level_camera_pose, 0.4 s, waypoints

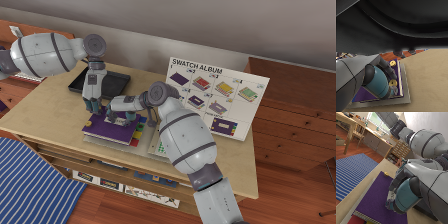R -161 573 415, -28 96 7, -93 -29 22, 27, tips 22 34 153, 30 81 155, 6 82 154. L -268 578 486, 0 100 0, -6 0 100, 17, tips 21 -38 153, 33 -76 155, 9 -75 154. Base. Camera 672, 6 77 64, 100 -7 0
R460643354472596507407471522027t500500500i500500500m500500500 L433644372500600500494500600017t500500500i500500500m500500500 B500500500

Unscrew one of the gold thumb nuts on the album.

R460644354471596507407471522030t501497501 L433645371500600501458499591002t501490497i499505499m500504499
